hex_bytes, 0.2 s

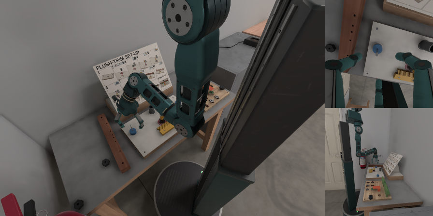R -179 591 472, 0 100 -1, 92 0 40, 90, tips 0 -54 153, 47 27 153, -46 27 152. Base. Camera 709, -3 72 69, 100 5 0

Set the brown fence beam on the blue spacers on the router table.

8466148FE7E8807757643800800800800800800800800800800800800
